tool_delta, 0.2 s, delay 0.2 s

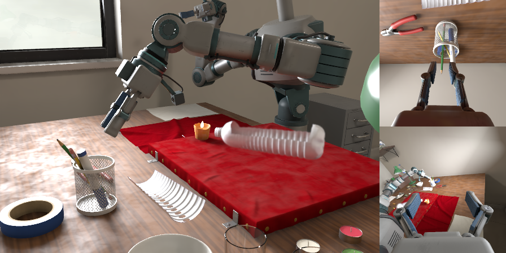R 6 -9 1533, -52 7 -85, -81 27 52, 96. L -156 215 722, -54 82 -21, 37 1 -93, 29. Base. Camera 1124, 0 29 96, 100 -1 0

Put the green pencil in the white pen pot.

R500500500500500500500 L511499412501501500565 B500500500
